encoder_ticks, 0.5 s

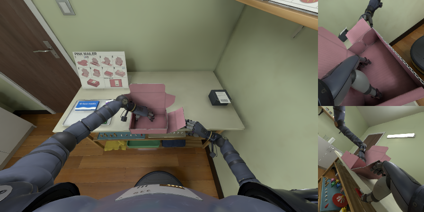R joints -6 27 -8 79 129 -62 -113, 434 -169 802, 38 72 -58, 27 51 81, 79, tips 15 0 124, 21 94 125, 4 93 125, -12 95 122, -27 92 108. L joints 40 31 -56 80 81 -62 -60, 510 102 795, 1 -1 -100, -4 100 -1, 96, tips 15 8 124, 21 -101 126, 4 -105 124, -13 -102 121, -28 -100 105. Torso joints 745. Base. Head 0 52. Camera 123 -1 1450, 62 0 -79, 0 -100 0
1979,2351,1960,2948,3519,1339,765,79,15,0,124,21,94,125,4,93,125,-12,95,122,-27,92,108,2502,2406,1411,2953,2972,1341,1362,96,15,8,124,21,-101,126,4,-105,124,-13,-102,121,-28,-100,105,745,0,0,2048,2047,2639

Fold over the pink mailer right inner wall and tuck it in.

2143,2501,1778,3111,3344,1439,1094,80,15,-1,124,21,94,125,4,95,125,-12,95,122,-27,95,106,2501,2401,1405,2937,2968,1339,1356,94,15,7,125,21,-101,125,4,-103,125,-13,-103,121,-28,-101,104,744,0,0,2048,2046,2639
